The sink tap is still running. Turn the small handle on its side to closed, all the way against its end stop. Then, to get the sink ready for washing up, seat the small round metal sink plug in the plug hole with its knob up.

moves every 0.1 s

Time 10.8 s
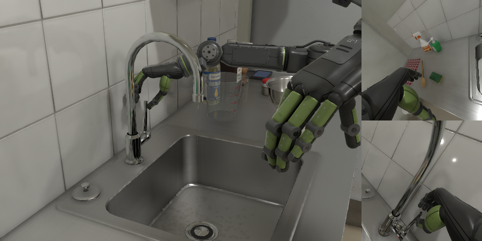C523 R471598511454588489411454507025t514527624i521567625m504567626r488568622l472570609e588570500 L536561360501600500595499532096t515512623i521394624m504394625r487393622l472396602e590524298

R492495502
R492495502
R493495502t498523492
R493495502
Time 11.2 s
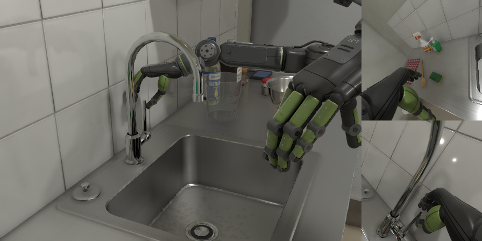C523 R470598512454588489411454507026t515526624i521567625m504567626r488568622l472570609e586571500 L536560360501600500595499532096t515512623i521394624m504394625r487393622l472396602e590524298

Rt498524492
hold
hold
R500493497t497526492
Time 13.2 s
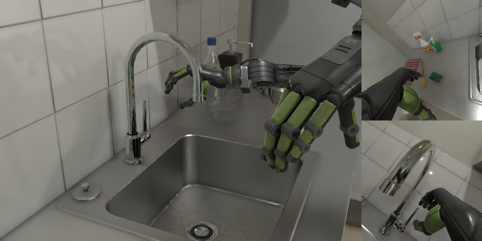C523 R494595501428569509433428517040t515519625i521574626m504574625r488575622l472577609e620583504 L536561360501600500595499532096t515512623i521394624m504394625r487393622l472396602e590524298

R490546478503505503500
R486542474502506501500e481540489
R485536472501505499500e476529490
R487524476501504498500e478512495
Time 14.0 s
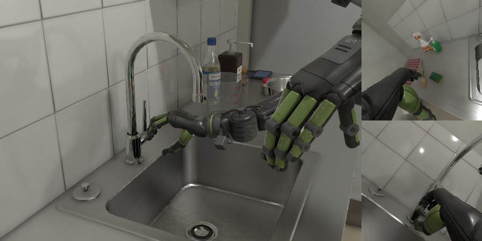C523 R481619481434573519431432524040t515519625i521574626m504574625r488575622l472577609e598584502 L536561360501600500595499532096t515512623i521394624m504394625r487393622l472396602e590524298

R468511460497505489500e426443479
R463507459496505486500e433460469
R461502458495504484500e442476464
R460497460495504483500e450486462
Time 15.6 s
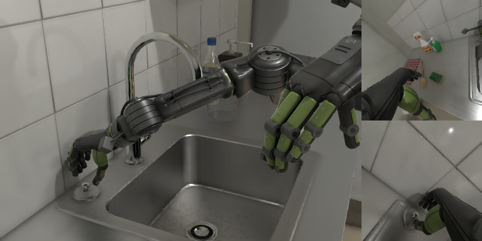C523 R441624454477597511412474541035t515522625i521571625m504572625r488572622l472575609e545564463 L536561360501600500595499532096t515512623i521394624m504394625r487393622l472396602e590524298

R497516503t500504500i500496500m500496500
R499513501t500504499i500498500m500499500r500495500l500494500
R501508500t500503500i500497500m500496500r500495500
R502504499t500508500i500492500m500491500l500495500
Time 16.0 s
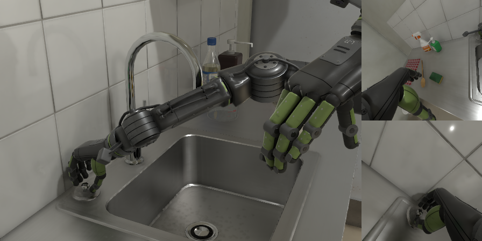C523 R440629455477597511412474541027t515527624i521568625m504569625r488566622l472568609e544568461 L535561360501600500595499532096t515512623i521394624m504394625r487393622l472396602e590524298

R502501499t500503500i500498500m500499500r500498500
Rt500502500i500497500m500497500r500495500l500495500
R502499500t500503500i500495500m500495500r500494500l500495500
Ri500495500m500495500
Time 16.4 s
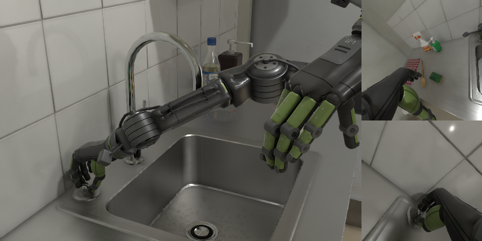C523 R440630454477597511412474541017t515531624i521563626m504563626r488560622l472563609e544568461 L536561360501600500595499532096t515512623i521394624m504394625r487393622l472396602e590524298

Rt500504500i500499500m500495500
Rt500502499i500497499m500499499r500497500l500496500
Rt500508498i500494498m500498499
Rt501512496i500492497m500497498
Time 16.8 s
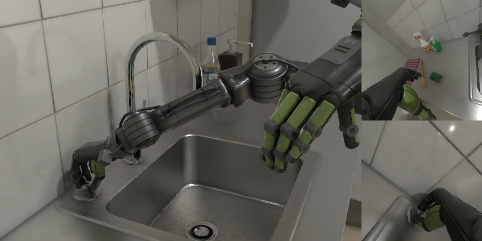C523 R440630455477597511412474541015t515532624i521562625m504562625r488557622l472559609e544568461 L535561360501600500595499532096t515512623i521394624m504394625r487393622l472396602e590524298

Ri499493498
Ri499493498m500496499r500499500
Ri499492498
hold
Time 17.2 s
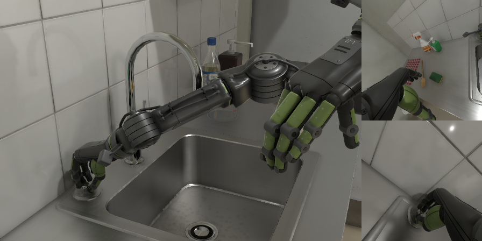C523 R440630455477597511412474541014t516533624i521562625m504562625r488556622l472558609e544568461 L536561360501600500595499532096t515512623i521394624m504394625r487393622l472396602e590524298

R502497499t500511497
R503492499e501495500
R507485499500499500500t500512496m501496498e504491506
R519480500500497500500t501513496e512487520
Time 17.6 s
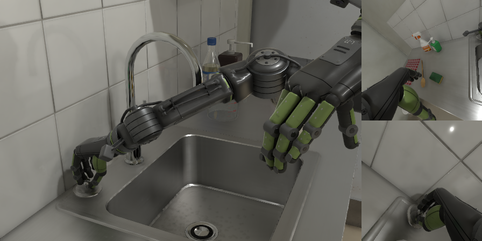C523 R442626454477597511412474540014t515533624i521561625m504562625r488556622l472558609e545566463 L535561360501600500595499532096t515512623i521394624m504394625r487393622l472396602e590524298

R532480502500496500500e521485532
R544486505500495501500
R550494506500494500500
R553502507500493499500e538512542
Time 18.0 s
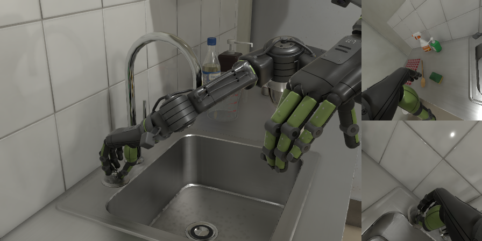C523 R461622456475597509409474533014t515533624i521561625m504562625r488556622l472558609e557562480 L536561360501600500595499532096t515512623i521394624m504394625r487393622l472396602e590524298

R552506508500492499500
R550513510500492499500
R548517511500492499500
R546522513500491498500
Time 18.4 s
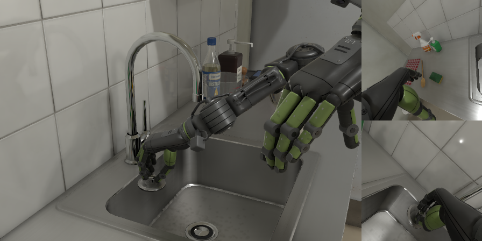C523 R481629461475597507406475521014t515533624i521561625m504562625r488556622l472558609e575569494 L536561360501600500595499532096t515512623i521394624m504394625r487393622l472396602e590524298

R544525515499491498500
R541529515499492497500
R538531515499492497500
R535534515500492497500
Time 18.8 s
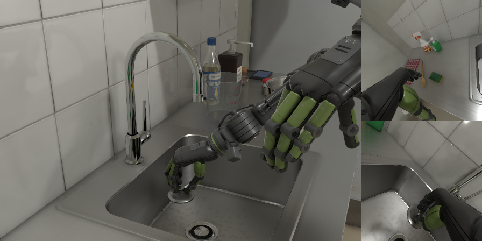C523 R498642467478598503403478510014t515533624i521561625m504562625r488556622l472558609e592574502 L536561360501600500595499532096t515512623i521394624m504394625r487393622l472396602e590524298

R532536515500492498500
R527537512499493498500e511498503
R521537510499495498500e500496500
R514533507500497498500e491497498
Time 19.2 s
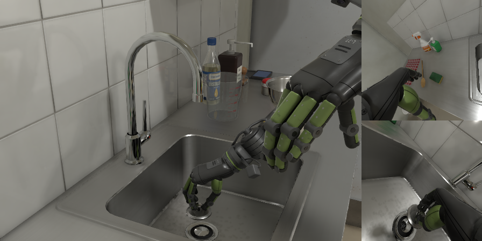C523 R509659472481598500402481501014t515533624i521561625m504562625r488556622l472558609e598574503 L536561360501600500595499532096t515512623i521394624m504394625r487393622l472396602e590524298

R509528503500498499500e487500497
R505520501e487500497
R503513500
R502505500500500500500
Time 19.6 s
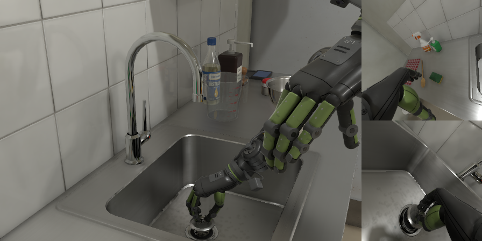C523 R511667473482598500402482500014t515533624i521561625m504562625r488556622l472558609e593574502 L535561360501600500595499532096t515512623i521394624m504394625r487393622l472396602e590524298

hold
R500498499
R500498499
R500499499
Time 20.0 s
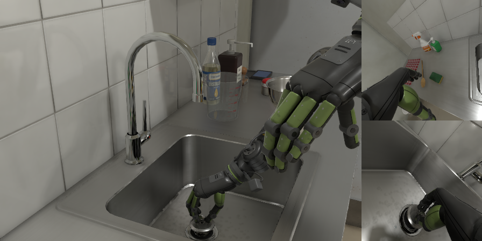C523 R510667473482598500402482499014t515533624i521561625m504562625r488556622l472558609e593574502 L536561360501600500595499532096t515512623i521394624m504394625r487393622l472396602e590524298

R500503499500500498500
R500507499500500497500
R500509499500500497500
R501510500500500497500
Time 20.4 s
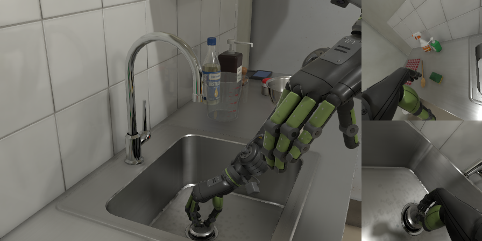C523 R510671473486599500401486499014t515533624i521561625m504562625r488556622l472558609e589574501 L535561360501600500595499532096t515512623i521394624m504394625r487393622l472396602e590524298

R501509500499500493500
R500509500499500488500
R500508500499500490500
R501508500499500495500
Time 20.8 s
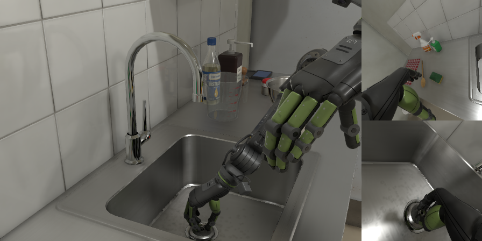C523 R510674473498600498400498500012t515533624i521559625m504561625r488556622l472558609e585575499 L536561360501600500595499532096t515512623i521394624m504394625r487393622l472396602e590524298

R502509500
R502512501
R502515501
R502517501
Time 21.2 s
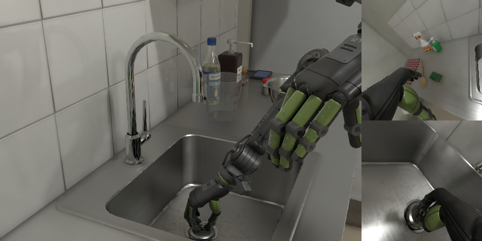C523 R510674473498600497400498500012t515533623i521559625m504561625r488556622l472558609e584575499 L537560360501600500595500532096t515512623i521394624m504394625r487393622l472396602e589524298

hold
R502517502 L495501501
hold
R497502501500500500500
